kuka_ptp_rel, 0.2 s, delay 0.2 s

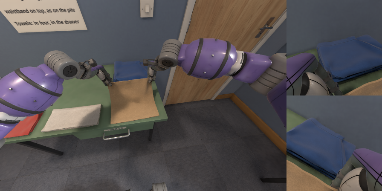R joints 112 44 -86 104 53 -66 69, 592 -111 901, 0 14 -99, 100 0 0, 0, tips 15 38 126, 19 51 126, 4 49 126, -12 47 122. L joints 84 42 -49 105 52 -68 58, 591 104 909, 0 -41 -91, -100 0 0, 0, tips 15 -37 126, 21 -52 126, 5 -51 127, -13 -47 122. Torso joints 369. Base. Head -9 49. Camera 182 -12 1245, 65 -10 -75, -15 -99 0

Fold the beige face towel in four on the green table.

R: PTP_REL {A1 -0.35, A2 0.50, A3 0.00, A4 0.96, A5 -0.95, A6 0.23, A7 0.73}
L: PTP_REL {A1 -0.60, A2 0.40, A3 -0.01, A4 1.05, A5 -1.02, A6 0.46, A7 0.53}
